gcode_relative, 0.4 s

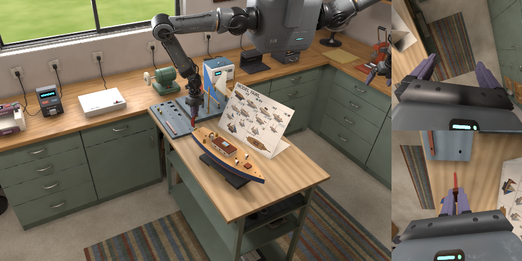R -23 -429 189, 0 0 -100, -47 88 -1, 11. L 266 428 459, -34 5 -94, 21 98 -3, 94. Base. Camera 1478 -717 1237, -78 15 -61, 19 98 0

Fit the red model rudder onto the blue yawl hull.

T1 G91 G1 X37.1 Y-12.1 Z-13.8 A0.0 B0.0 C0.0 S0.5
